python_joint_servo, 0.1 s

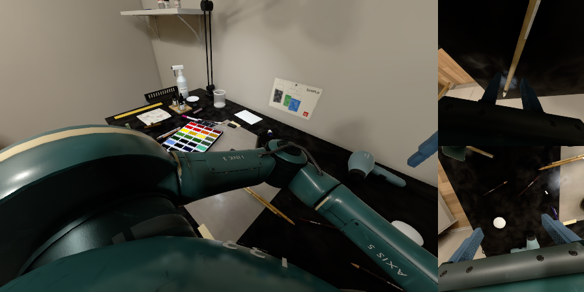R joints 112 29 -87 89 -71 103 -118, 463 -116 286, 0 0 -100, 0 100 0, 110. L joints 75 -17 -94 88 -97 68 161, 229 -241 36, -21 -33 -92, 85 -53 -1, 36. Torso joints 288. Base. Head 46 41. Camera 88 60 474, 52 54 -66, 72 -70 0
right.servo_j([1.949, 0.512, -1.522, 1.548, -1.240, 1.806, -2.058])
right.gripper.move(0.110)
left.servo_j([1.308, -0.289, -1.648, 1.529, -1.691, 1.181, 2.818])
left.gripper.move(0.036)
torso.move(0.288)
base.move(0.000, 0.000, 0.000)
head.move(0.800, 0.722)

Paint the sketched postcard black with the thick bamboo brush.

left.servo_j([1.286, -0.289, -1.674, 1.516, -1.709, 1.158, 2.809])
